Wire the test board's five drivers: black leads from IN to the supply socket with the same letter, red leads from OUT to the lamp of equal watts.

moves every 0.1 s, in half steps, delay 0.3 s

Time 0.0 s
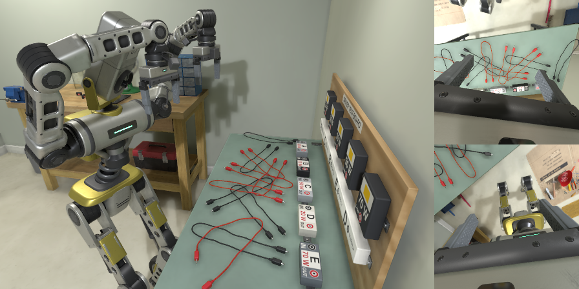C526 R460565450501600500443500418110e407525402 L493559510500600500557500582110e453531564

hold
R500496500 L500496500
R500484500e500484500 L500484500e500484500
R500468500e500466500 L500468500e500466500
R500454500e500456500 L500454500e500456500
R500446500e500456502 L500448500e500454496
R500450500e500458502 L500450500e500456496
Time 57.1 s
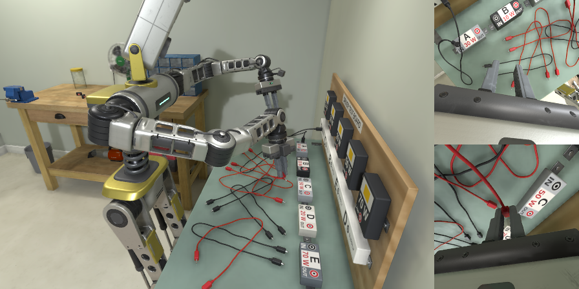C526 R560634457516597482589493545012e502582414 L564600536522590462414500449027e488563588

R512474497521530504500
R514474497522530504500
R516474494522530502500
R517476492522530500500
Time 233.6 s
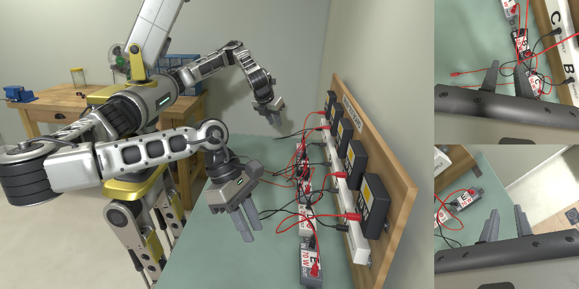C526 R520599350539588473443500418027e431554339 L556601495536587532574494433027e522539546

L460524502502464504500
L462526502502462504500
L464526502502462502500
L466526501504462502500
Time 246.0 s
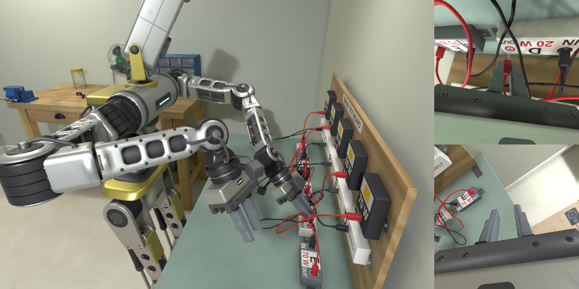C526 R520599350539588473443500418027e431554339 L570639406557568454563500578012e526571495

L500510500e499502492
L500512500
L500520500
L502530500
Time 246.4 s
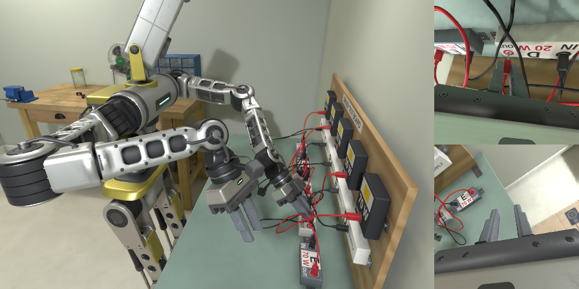C526 R520599350539588473443500418027e431554339 L570641406557569454563500578012e525572495

L502532500
L502530500
L502538500
L502546500
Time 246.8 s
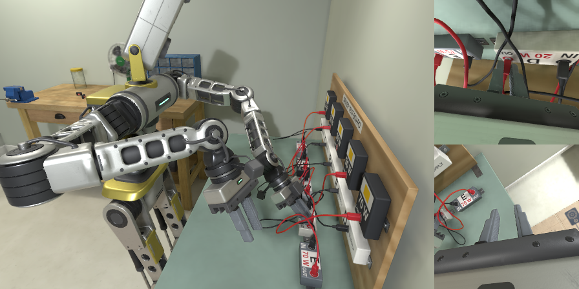C526 R519599350539588473443500418027e431554339 L570644406557568454563500578012e525574494

hold
L502544500
L502524500
L502502500
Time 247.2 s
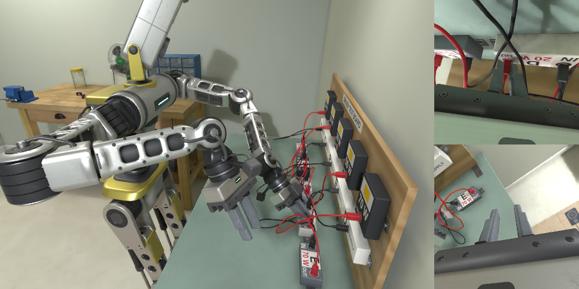C526 R519599350539588473443500418027e431554339 L570644406559566453563500578012e525576494

L502498500
hold
hold
hold
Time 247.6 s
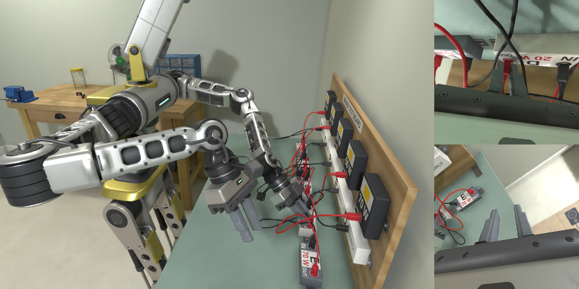C526 R520600350539588473443500418027e431555339 L570644406557568454563500578012e525575494

L500502500500500500504e499494494
L500506500500500500512
L500508500
L498500502
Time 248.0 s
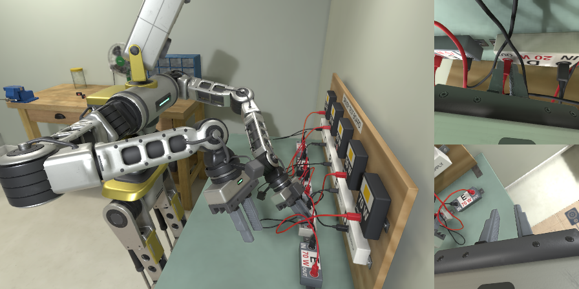C526 R520599350539588473443500418027e431555339 L570644406557568454563500578012e525575494

L482474516
L465450534
L457444549507500509500
L454448557514498519503
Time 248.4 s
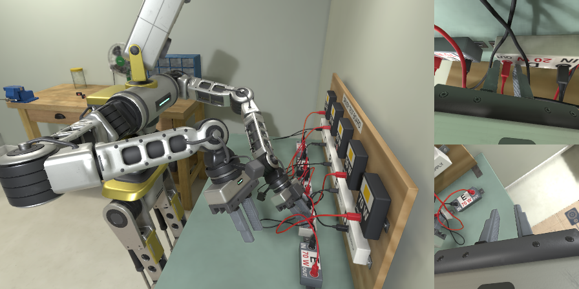C526 R520599350539588473443500418027e431554339 L570645406557568454563500578024e525574494

L456454563521498524500e506426542
L459460569523498528500
L461466574523498530500
L464472578523498532500
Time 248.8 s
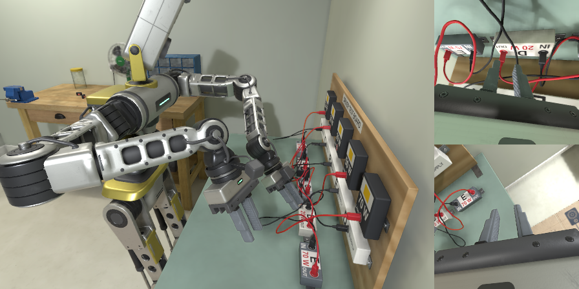C526 R520599350539588473443500418027e431555339 L560632417551576459562500579027e529559506

L470478579523498532500
L472484581523498532500e498476542
L473488585523498532500
L473492587523498532500
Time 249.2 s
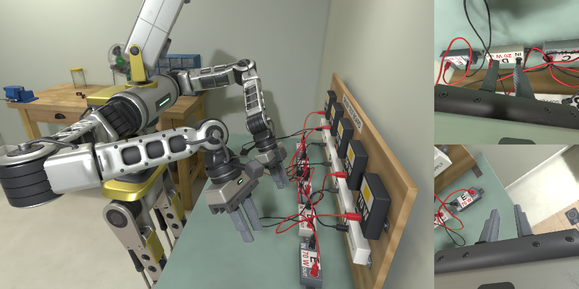C526 R520599350539588473443500418027e431555339 L553626431536589473561500579027e529551514

L475496587523498532500
L475498587523498532500
L475502587523498532500e497502530
L475506585523498532500e497504528
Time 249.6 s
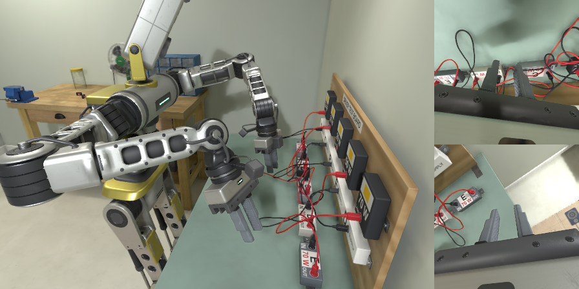C526 R520599350539588473443500418027e431554339 L548623450515598489559500580027e529548524

L477510585523498532500e497508528
L477514585521498532500e497512528
L477516585521498530500
L476520583521498530500
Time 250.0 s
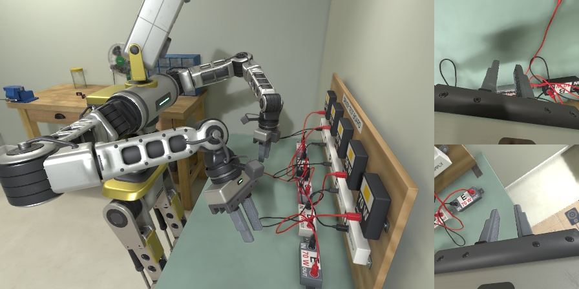C526 R520599350539588473443500418027e431554339 L542623469491599506558500581027e528548532

L476526581521498530500
L478532577521498530500
L479540569521498530500
L482546556519498526500
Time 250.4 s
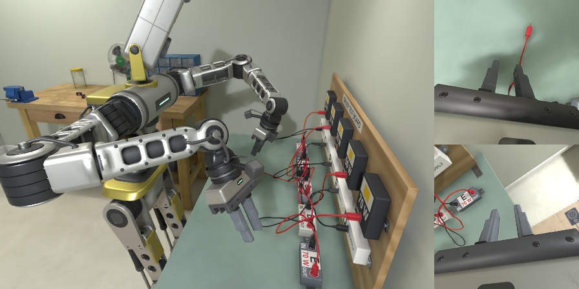C526 R520599350539588473443500418027e431554339 L537627489466591523557500582027e527553539

L488544535514500521500e506532483
L492538519509500513500e506526481
L497524508505500506500e503516490
hold
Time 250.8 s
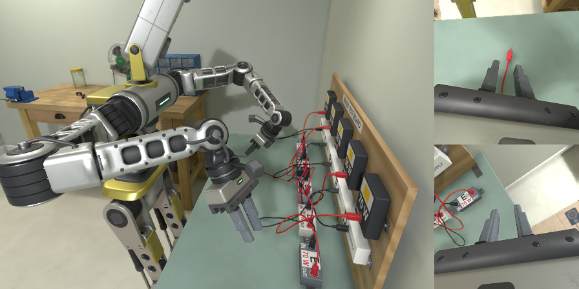C526 R520599350539588473443500418027e431554339 L532636503447578535555500583027e528561539

hold
hold
L481526510
L464552522500502500500
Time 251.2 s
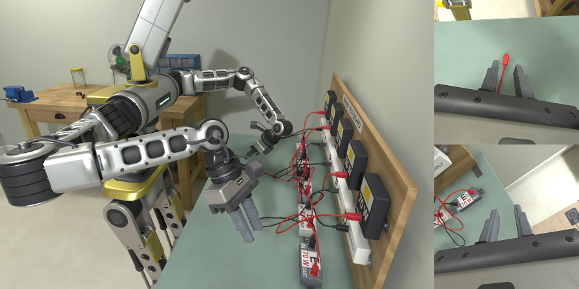C526 R520599350539588473443500418027e431554339 L532640505444574537556500583027e529563537

L468556521
L483544512
L492528505
L498516502
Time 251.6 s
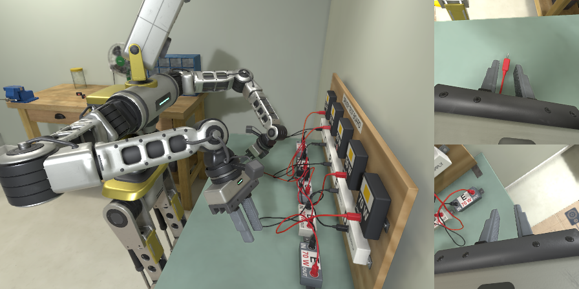C526 R520599350539588473443500418027e431554339 L527647508444574538556500583027e528566539

L500508500
hold
hold
L500500500500500500473
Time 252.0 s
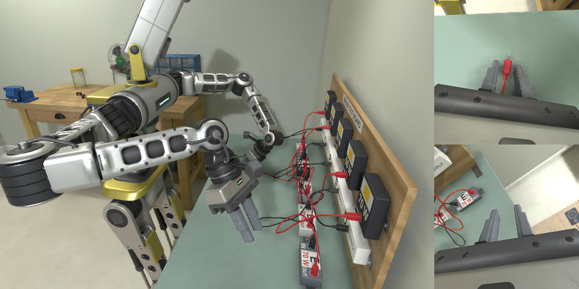C526 R520599350539588473443500418027e431554339 L525653509445574538556500583027e528570540

hold
hold
hold
hold
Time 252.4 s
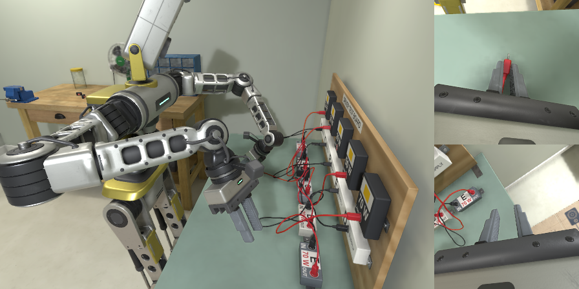C526 R520599350539588473443500418027e431554339 L525653509445574538556500583012e528570540

hold
L502474500500510500500e502478498
L504450498500520500500e505462491
L505442493500528500500
L507444491502536500500
L511446489500538500500
